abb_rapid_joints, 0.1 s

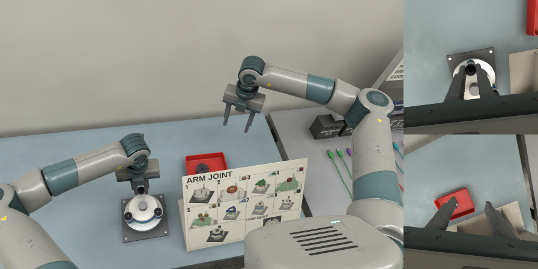R joints 89 38 -89 95 -91 90 -87, 646 -220 229, 0 0 -100, -59 -80 0, 68. L joints 74 37 -88 113 -105 88 68, 533 154 112, 0 0 -100, -13 -99 0, 23. Torso joints 800. Base. Camera 59 170 1079, 54 -24 -80, -29 -95 9
T_ROB_R: MoveAbsJ [88.9,38.5,-89.1,94.6,-91.2,90.2,-87.4], vmax, fine, tool0;
T_ROB_R: g_MoveTo 68.5;
T_ROB_L: MoveAbsJ [73.7,37.2,-88.3,113.2,-105.4,87.6,68.4], vmax, fine, tool0;
T_ROB_L: g_MoveTo 23.2;
Set_torso [800.2];
Set_base [0.0,0.0,0.0];

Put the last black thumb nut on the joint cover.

T_ROB_L: MoveAbsJ [76.3,37.2,-91.8,113.1,-104.3,85.0,33.0], vmax, fine, tool0;
T_ROB_L: g_MoveTo 0.0;
Set_base [0.1,-0.1,0.0];
